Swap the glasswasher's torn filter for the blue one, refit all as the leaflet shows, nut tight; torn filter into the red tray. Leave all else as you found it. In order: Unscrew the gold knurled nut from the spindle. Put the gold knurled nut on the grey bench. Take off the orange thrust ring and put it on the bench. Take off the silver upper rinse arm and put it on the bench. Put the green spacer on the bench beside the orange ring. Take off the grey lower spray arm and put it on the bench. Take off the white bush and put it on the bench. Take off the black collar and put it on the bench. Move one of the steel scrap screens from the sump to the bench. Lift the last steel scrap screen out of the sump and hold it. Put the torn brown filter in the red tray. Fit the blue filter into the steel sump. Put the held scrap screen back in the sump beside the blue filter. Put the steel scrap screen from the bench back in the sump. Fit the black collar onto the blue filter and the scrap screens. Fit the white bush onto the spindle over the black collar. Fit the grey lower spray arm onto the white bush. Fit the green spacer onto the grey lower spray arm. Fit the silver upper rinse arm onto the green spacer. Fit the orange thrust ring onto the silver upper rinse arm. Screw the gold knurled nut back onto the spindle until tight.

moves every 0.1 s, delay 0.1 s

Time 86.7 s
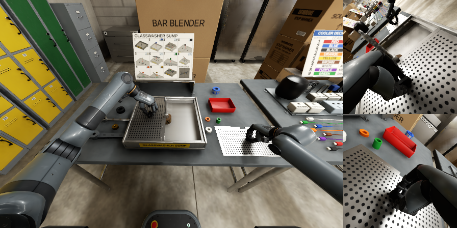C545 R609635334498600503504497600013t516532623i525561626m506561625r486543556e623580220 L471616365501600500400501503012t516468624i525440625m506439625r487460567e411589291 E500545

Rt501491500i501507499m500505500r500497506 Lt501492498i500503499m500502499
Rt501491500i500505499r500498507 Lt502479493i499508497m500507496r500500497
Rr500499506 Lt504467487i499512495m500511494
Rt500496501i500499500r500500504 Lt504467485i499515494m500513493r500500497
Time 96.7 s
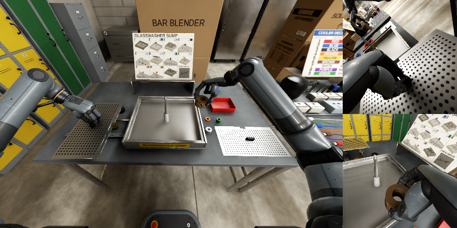C545 R542590359465590474441501581050t517512623i526578624m506578625r487542557e607582279 L407605340503600500400503503008t517465624i525441625m506441624r486457556e379576259 E500545

R546526496499493500500
R546526496499493499500
R546526496500494499500
R546526496500494500500
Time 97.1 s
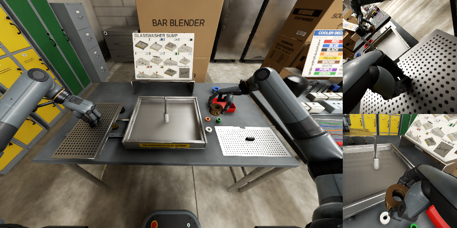C545 R562601357468590470433501574050t517512623i526578624m506578625r487542557e611584272 L407605339503600500400503503008t516465623i525441625m506441624r486457556e379576259 E500545

R546526496500493500500
R545526496500493499500
R542524496500493499500
R534519496500495500500
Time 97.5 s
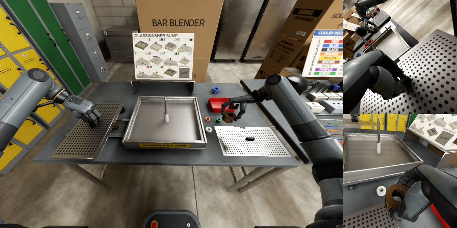C545 R583613355471590467426500567050t517512623i526578624m506578625r487542557e613584269 L407605340503600500400503503008t516465623i525441625m506441624r486457556e379576259 E500545

R523513497500497500500
R512506499500498499500
hold
hold
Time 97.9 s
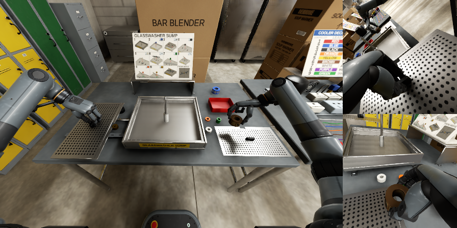C545 R591618354472590466423500563050t517512623i526578624m506578625r487542557e612584271 L407605339503600500400503503008t516465623i525441625m506441624r486457556e379576259 E500545

hold
B501500500
B508500500
B521500500
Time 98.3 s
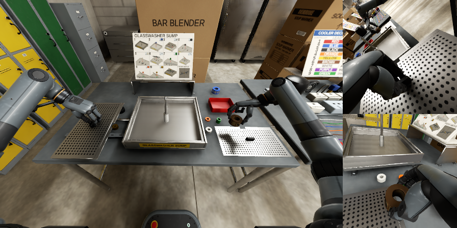C545 R591618354473590466423500563050t517512623i526578624m506578625r487542557e612584271 L407605340503600500400503503008t516465623i525441625m506441624r486457556e379576259 E500545

B535500500
R500503504499500500500 B546500500
B554500499
B557500499
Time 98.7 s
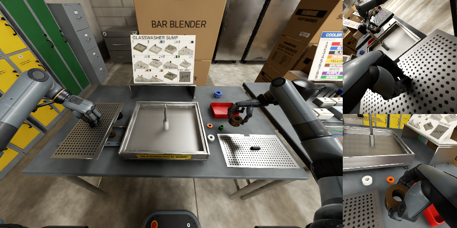C545 R591618354473590466423501563050t517512623i526578624m506578625r487542557e612584268 L407605340503600500400503503008t516465623i525441625m506441624r486457556e379576255 E500545

B557500499
B552500500
B543500500
B531500500
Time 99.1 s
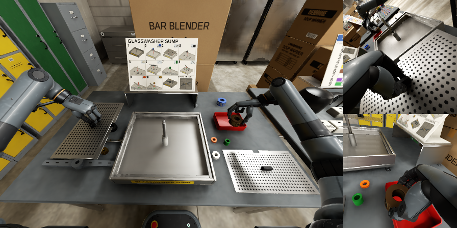C546 R591618354473590465423501563050t517512623i526578624m506578625r487542557e612583267 L407605339503600500400503503008t516465623i525441625m506441624r486457556e379576255 E500545

B517500500
hold
hold
hold
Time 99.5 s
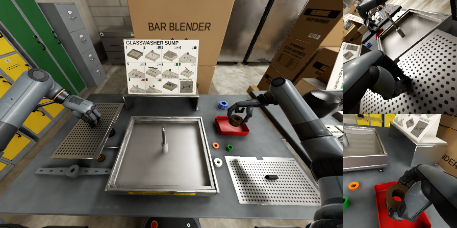C546 R591618354473590466422501563050t517512623i526578624m506578625r487542557e612584271 L407605339503600500400503503008t516465623i525441625m506441624r486457556e379576258 E500545

hold
hold
hold
hold
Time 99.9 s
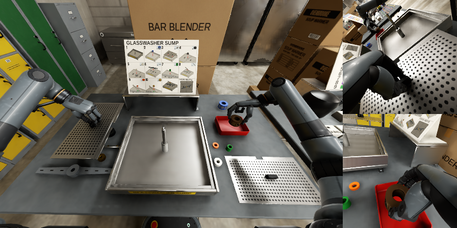C546 R591618354473590466423501563050t517512623i526578624m506578625r487542557e612584270 L407605339503600500400503503008t516465623i525441625m506441624r486457556e379576258 E500545

R499509499
R498520500
R499524500
R499523500
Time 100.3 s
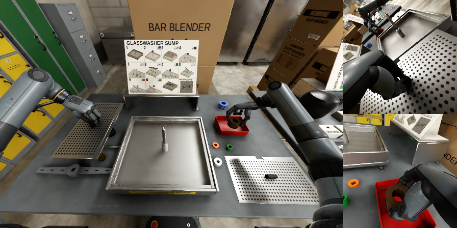C545 R591624354473590466423501563050t517512623i526578624m506578625r487542557e612585271 L407605340503600500400503503008t516465623i525441625m506441624r486457556e379576259 E500545

R500521500
R500517500
R500509500
hold
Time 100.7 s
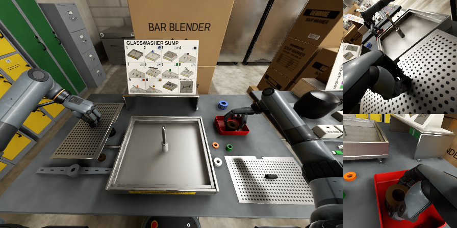C545 R591632354473590466423501563050t517512623i526578624m506578625r487542557e610588271 L407605340503600500400503503008t516465623i525441625m506441624r486457556e379576259 E500545

R500501499
hold
Rt501518498i499491499m500490498
Rt500506500i500497500m500496500
R501500499t500499500i500501500m500501500
Rt500499500i500501500m500501500
Rt500499500i500502500m500502500
R500500500t500498500i500502500m500502500
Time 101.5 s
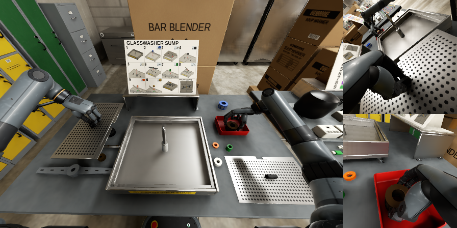C545 R591632354473590466423500563054t517510624i527580624m506580625r487542557e610588271 L407605340503600500400503503008t516465623i525441625m506441624r486457556e379576259 E500545

Rt500495500i501506500m500507500r500499501
Rt500493500i501509500m500510500r500499505
Rt500496500m500508500
Rr500499506
R500497499i500501500r500499505
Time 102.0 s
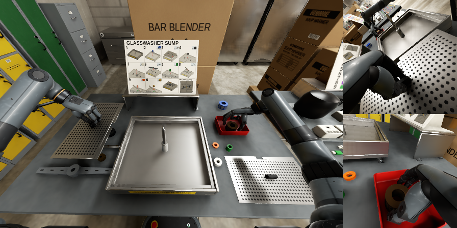C545 R591632354473590466423501563069t517504624i527588625m506589625r487541561e610588271 L407605340503600500400503503008t516465623i525441625m506441624r486457556e379576259 E500545

R500486499r500499504
R501474500
R501468503500501500500r500500501
R501469507500503500500
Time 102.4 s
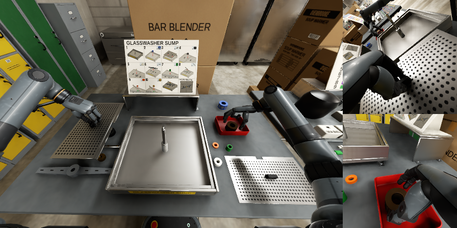C545 R591626354473590466423501563069t517504624i527590625m506590625r487540566e611587271 L407605339503600500400503503008t516465623i525441625m506441624r486457556e379576259 E500545

R503479513500509500500
R505491518500515500500
R505499521500518500500
R505501523500518501500
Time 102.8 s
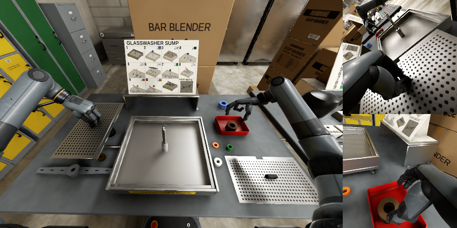C545 R592617360469590470432501573069t517504624i527589625m506590625r487540566e612584272 L407605340503600500400503503008t516465623i525441625m506441624r486457556e379576259 E500545

R505502524501518500500
R505502525501518500500
R504502524501518500500
R504503524501518500500
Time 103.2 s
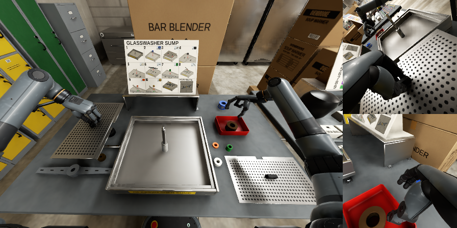C545 R594618371461590479454501589069t517504624i527589625m506590625r487540566e610584274 L407605340503600500400503503008t516465623i525441625m506441624r486457556e379576259 E500545

R504503524501518500500
R505502524500518499500e497499504
R505502524500518499500e497498505
R504502524501518500500
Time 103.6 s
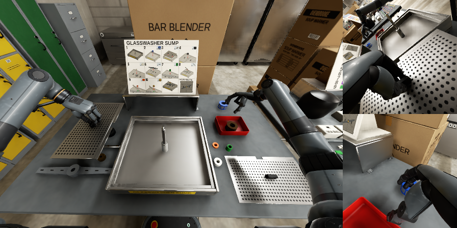C545 R596619382457590491480501598069t517504624i527589625m506590625r487540566e608585276 L407605340503600500400503503008t516465623i525441625m506441624r486457556e379576259 E500545

R503503524501518500500
R504503524501518500500
R504502524500518499500
R503502522500517499500
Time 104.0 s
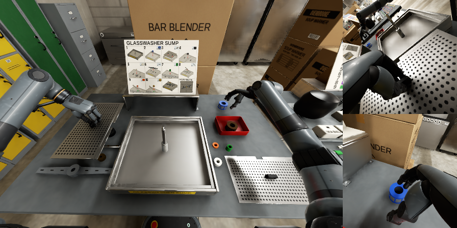C545 R598620393456590503507500600069t517504624i527589625m506590625r487540566e605585280 L407605340503600500400503503008t516465623i525441625m506441624r486457556e379576259 E500545

R502502517501514500500 Lt505471487i499518492
R502502512501509500500
R501501506501505499500
hold
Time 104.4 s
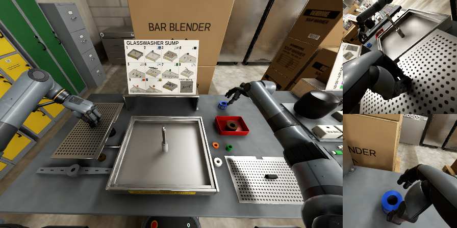C545 R599621402458590512527500596069t517504624i527589625m506590625r487540566e602585283 L407605339503600500400503503008t516465623i525441625m506441624r486457556e379576259 E500545

R500500499500500500500
hold
hold
hold
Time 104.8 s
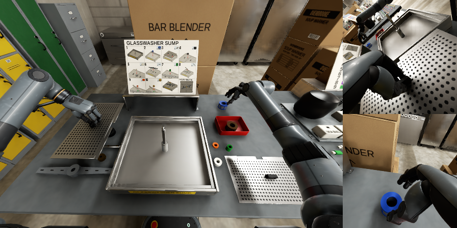C545 R599621402458590512529500596069t517504624i527589625m506590625r487540566e601585284 L407605340503600500400503503008t516465623i525441625m506441624r486457556e379576259 E500545

hold
R495508502t500501500m500499500
R490516503
R491520502499500500500
R497521501
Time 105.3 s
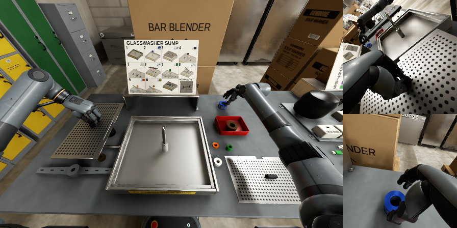C545 R596625403458590512529500596069t517504624i527589625m506589625r487540566e600586284 L407605340503600500400503503008t516465623i525441625m506441624r486457556e379576259 E500545

R499519500
R500516499
R501509499
hold
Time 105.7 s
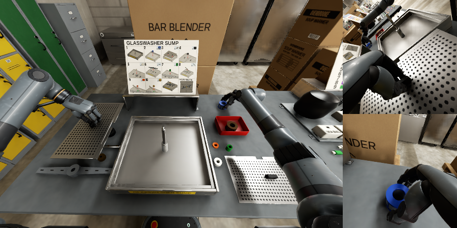C545 R596633403458590512529501596068t517504624i527589625m506589625r487540566e597588285 L407605340503600500400503503008t516465623i525441625m506441624r486457556e379576259 E500545

hold
Rt500503500i500497500m500497500
R500500500t500505500i499494500m500495500
Rt500505500m500495500
Rt500505500i499494500m500495500
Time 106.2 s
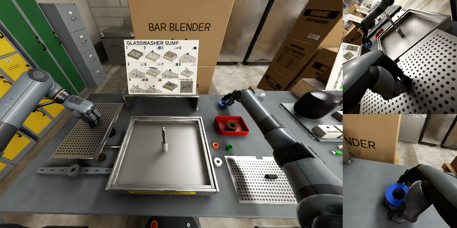C545 R596633403458590512529501596062t517508624i527586625m506586625r487540566e597588285 L407605340503600500400503503008t516465623i525441625m506441624r486457556e379576259 E500545

R500500500t500505500i499495500m500495500
Ri499495500m500495500
Rt500499500i500499500m500495500
Rt500504500i500498500m500498499
Rt501514499i500494500m500495499r500500498
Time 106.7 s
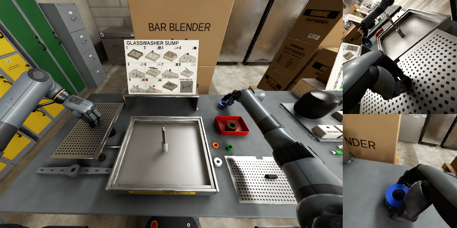C545 R596633403458590512529501596054t517510624i527581625m506580625r487540566e597588285 L407605340503600500400503503008t516465623i525441625m506441624r486457556e379576259 E500545

Rt501524497i499490499m500491498r500500497
Rt501525496i499489499m500490498
Rt502525496i499487498m500487497r500500497
Ri499486498r500500497
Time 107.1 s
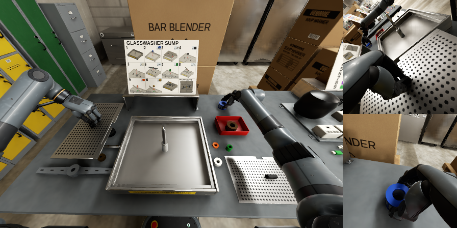C545 R596634403458590512529501596050t517513624i527580625m506580625r487540564e597588285 L407605340503600500400503503008t516465623i525441625m506441624r486457556e379576259 E500545

hold
Rr500500497
hold
hold
Ri499487498r500501498
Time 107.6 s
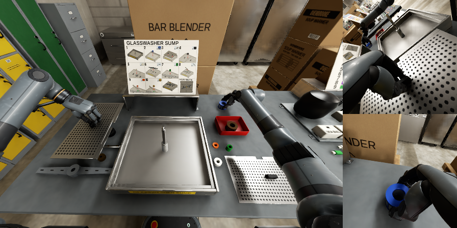C545 R596633403458590512529501596050t517513624i527580625m506580625r487540559e597588285 L407605340503600500400503503008t516465623i525441625m506441624r486457556e379576259 E500545

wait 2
R500486499r500501499
R498471498
R490464495501498500500
R480464491500496500500
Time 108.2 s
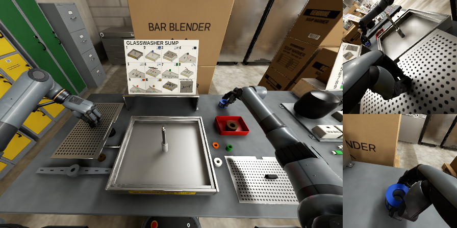C546 R595628403459590512529501596050t516513624i527579625m506579625r487542557e599587284 L407605339503600500400503503008t516465623i525441625m506441624r486457556e379576258 E500545

R468468487500493500500e510496493
R460471484500491500500
R457474482500491500500
R457473483500491501500
